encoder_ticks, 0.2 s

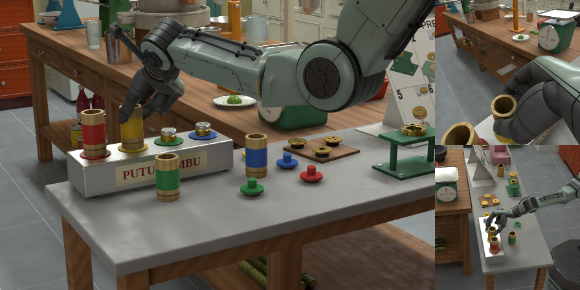R joints 1 27 70 -33 -57 98, 826 -87 147, 61 15 -78, 23 -97 0, 36, tips 20 28 148, 31 83 150, 8 83 149, -14 51 68. Torso joints 735. Camera -219 866 520, 62 -72 -30, -76 -65 -2
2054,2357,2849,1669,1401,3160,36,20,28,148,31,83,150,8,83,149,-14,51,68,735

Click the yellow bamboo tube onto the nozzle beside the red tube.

2054,2358,2846,1669,1405,3161,33,20,27,148,31,83,150,8,83,149,-14,51,68,735
